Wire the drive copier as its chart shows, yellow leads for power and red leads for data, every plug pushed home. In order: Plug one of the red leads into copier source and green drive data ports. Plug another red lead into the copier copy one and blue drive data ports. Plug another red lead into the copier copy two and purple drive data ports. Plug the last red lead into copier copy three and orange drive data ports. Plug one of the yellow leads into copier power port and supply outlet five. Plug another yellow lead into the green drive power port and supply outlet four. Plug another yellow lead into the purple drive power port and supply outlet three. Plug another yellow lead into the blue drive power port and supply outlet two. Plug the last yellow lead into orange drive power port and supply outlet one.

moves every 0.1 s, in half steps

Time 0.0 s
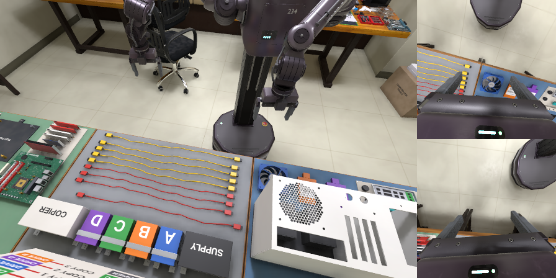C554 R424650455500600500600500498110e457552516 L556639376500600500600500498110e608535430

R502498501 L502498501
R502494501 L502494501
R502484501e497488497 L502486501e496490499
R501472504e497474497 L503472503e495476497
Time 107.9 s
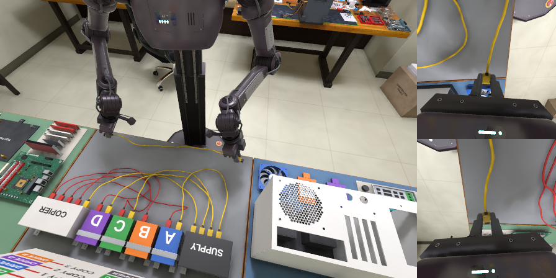C554 R383679386461592501497500400017e377603467 L528679354527595489538500592017e559618435

R579488404500454500500 L486488425500546500500
R582498405500454500500 L484496426500548500500
R582500407500452500500 L484498428499548502500
R582498407499452498500 L486498427499546502500
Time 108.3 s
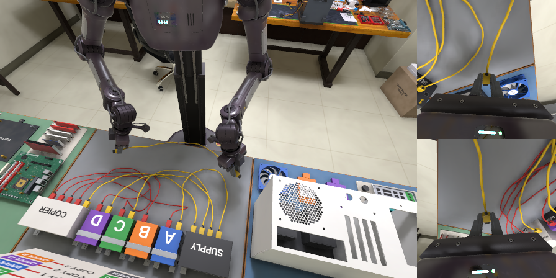C554 R403678361463592486537501407017e374610446 L524678335520596479572500570017e550621430

R584498406499452498500 L486498427498546501500
R584498406499452498500 L486498427498546501500
R582498405499454498500 L486498427500546500500
R582500405499454498500 L486498427500548500500
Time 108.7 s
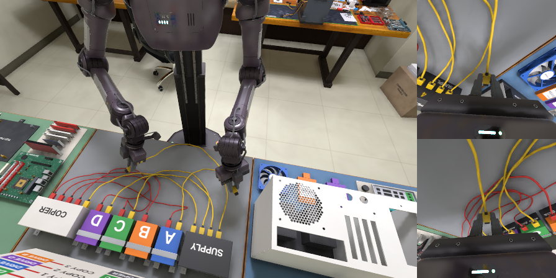C554 R421678340470592474567501426017e381616427 L521678318512596474592499540017e541623421

R582498405499452498500e544508411 L486498427498548501500e475492440
R582498407499452498500e544500411 L486498427498546501500
R578500412499454498500 L487500429500544500500
R573504418499458498500 L486504435500542500500
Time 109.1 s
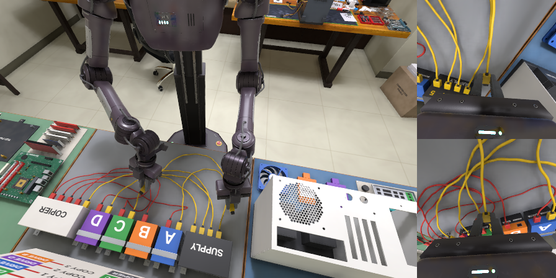C554 R438679319482592466589501454017e391616408 L518679302502596471600499506017e536620408

R562510425499464498500 L488508441498536501500
R552516432499470498500 L490514447498530501500
R539518439500476500500 L491518451498524501500
R527518447498480501500 L490516455500518500500
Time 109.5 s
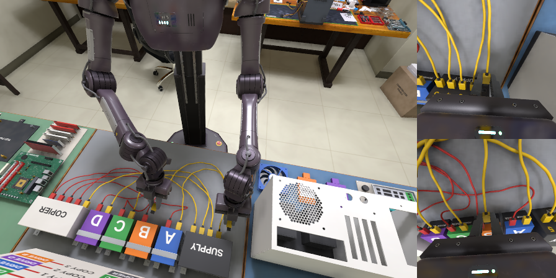C554 R449682304489592463597501475017e400612394 L516683290496596471599500484017e535615395

R516514460498488499500 L492510465500512500500
R508506475499494498500 L494504477500508500500
R501500487 L497500490
R499498496 L499496496
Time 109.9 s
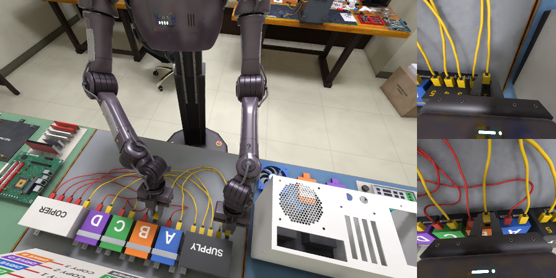C554 R450684298492592462598500479017e403610389 L514684285494596472598500479017e533610387

hold
hold
hold
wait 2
R497498503 L499498504
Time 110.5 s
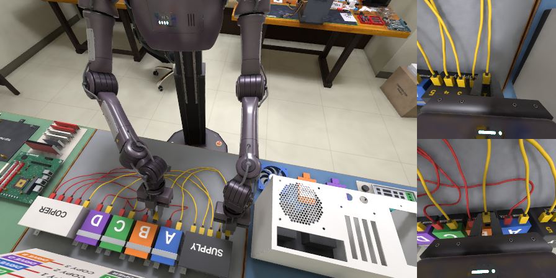C554 R450684298492592462598500479017e404610389 L514684284494596471598500479017e533610386

hold
hold
hold
R499498498 L499496498
R500496494 L498496494
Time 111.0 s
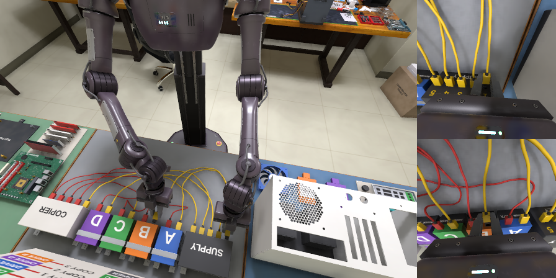C554 R450684298492592462598500479017e404610389 L514684284494596471598500479017e533610386

R500496492 L498496492
R497498490 L498498492
R494498485 L496496487
R493498481 L495498483
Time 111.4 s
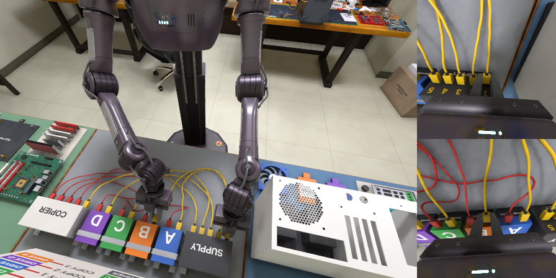C554 R450684296492592462598500479017e405609387 L514684282494596472598500479017e532607383

R494498479 L494498479
R494498477 L494498479
R494498477 L497498480
hold
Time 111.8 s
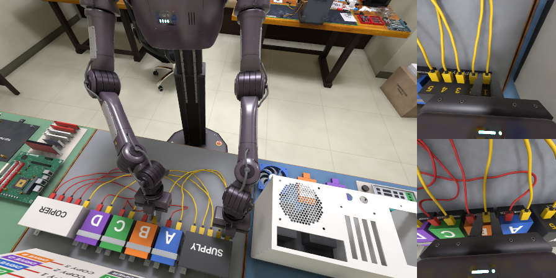C554 R449684294492593463598500479017e407607385 L514684281494596473598500479017e530603379

hold
hold
R496498495 L497498497
R499498502496500499510 L499498502496500501510
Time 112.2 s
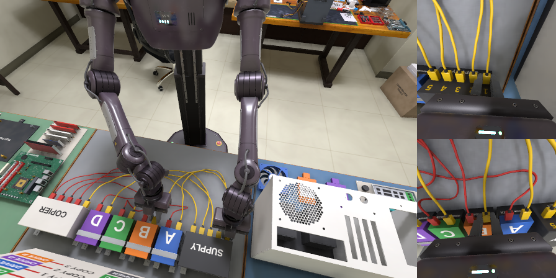C554 R449684294492593463598500479017e407608385 L513684280494596473598500479017e531604379

R499498502496500499505 L499498504496500501505
R499498502498500501500
hold
hold
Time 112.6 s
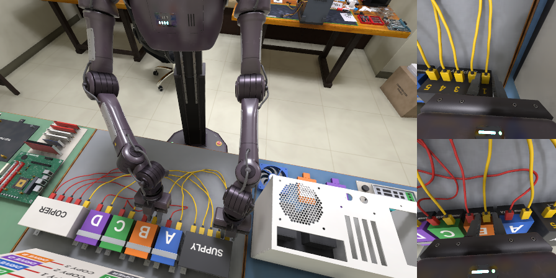C554 R449684294492592462598500479022e406608386 L514684280494596471598500479022e532606381

hold
L499494504
R499490504 L499488504
R498478507500502500500 L498476507
